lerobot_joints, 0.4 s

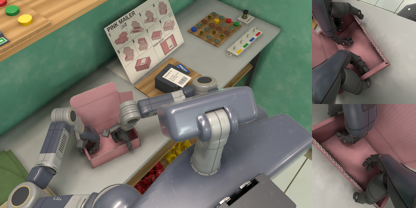R joints 17 70 -88 92 54 -85 67, 443 9 31, -33 -3 -94, 94 13 -33, 71, tips 15 6 124, 24 95 124, 6 90 125, -10 40 65, -22 39 59. L joints 34 73 -85 76 85 -82 -57, 503 149 32, 4 35 -94, 10 93 35, 17, tips 15 -30 124, 23 -61 124, 6 -62 123, -10 -43 56, -22 -42 51. Torso joints 548. Base. Camera -184 289 1117, 52 -36 -78, -58 -81 -1
{"right_j1.pos": 16.7, "right_j2.pos": 69.6, "right_j3.pos": -87.9, "right_j4.pos": 91.8, "right_j5.pos": 53.7, "right_j6.pos": -84.6, "right_j7.pos": 67.3, "right_grip.pos": 74, "right_thumb_x.pos": 15.3, "right_thumb_y.pos": 6.3, "right_thumb_z.pos": 123.9, "right_index_x.pos": 24.3, "right_index_y.pos": 94.9, "right_index_z.pos": 123.6, "right_middle_x.pos": 6.4, "right_middle_y.pos": 89.9, "right_middle_z.pos": 124.9, "right_ring_x.pos": -9.7, "right_ring_y.pos": 40.3, "right_ring_z.pos": 64.7, "right_little_x.pos": -21.6, "right_little_y.pos": 39.2, "right_little_z.pos": 58.7, "left_j1.pos": 34.3, "left_j2.pos": 72.7, "left_j3.pos": -84.8, "left_j4.pos": 75.6, "left_j5.pos": 85.5, "left_j6.pos": -81.5, "left_j7.pos": -56.9, "left_grip.pos": 17, "left_thumb_x.pos": 15.2, "left_thumb_y.pos": -29.9, "left_thumb_z.pos": 123.6, "left_index_x.pos": 22.7, "left_index_y.pos": -61.3, "left_index_z.pos": 124.0, "left_middle_x.pos": 6.3, "left_middle_y.pos": -61.9, "left_middle_z.pos": 123.2, "left_ring_x.pos": -9.8, "left_ring_y.pos": -43.4, "left_ring_z.pos": 56.2, "left_little_x.pos": -21.8, "left_little_y.pos": -41.6, "left_little_z.pos": 50.9, "t1.pos": 547.6, "forward.pos": 0.0, "left.pos": 0.0, "turn_left.pos": 0.0}

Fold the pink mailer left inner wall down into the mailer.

{"right_j1.pos": 15.8, "right_j2.pos": 68.5, "right_j3.pos": -88.5, "right_j4.pos": 88.7, "right_j5.pos": 56.7, "right_j6.pos": -85.5, "right_j7.pos": 65.2, "right_grip.pos": 71, "right_thumb_x.pos": 15.3, "right_thumb_y.pos": 7.5, "right_thumb_z.pos": 123.9, "right_index_x.pos": 23.4, "right_index_y.pos": 90.9, "right_index_z.pos": 125.1, "right_middle_x.pos": 6.4, "right_middle_y.pos": 90.4, "right_middle_z.pos": 125.3, "right_ring_x.pos": -9.8, "right_ring_y.pos": 40.3, "right_ring_z.pos": 64.0, "right_little_x.pos": -21.4, "right_little_y.pos": 39.2, "right_little_z.pos": 58.8, "left_j1.pos": 38.5, "left_j2.pos": 71.0, "left_j3.pos": -80.3, "left_j4.pos": 74.5, "left_j5.pos": 92.3, "left_j6.pos": -81.8, "left_j7.pos": -63.6, "left_grip.pos": 21, "left_thumb_x.pos": 15.3, "left_thumb_y.pos": -29.3, "left_thumb_z.pos": 123.6, "left_index_x.pos": 23.3, "left_index_y.pos": -64.2, "left_index_z.pos": 125.0, "left_middle_x.pos": 6.3, "left_middle_y.pos": -64.3, "left_middle_z.pos": 124.7, "left_ring_x.pos": -9.8, "left_ring_y.pos": -42.8, "left_ring_z.pos": 60.5, "left_little_x.pos": -21.5, "left_little_y.pos": -40.1, "left_little_z.pos": 54.4, "t1.pos": 546.4, "forward.pos": 0.2, "left.pos": 0.1, "turn_left.pos": 0.0}
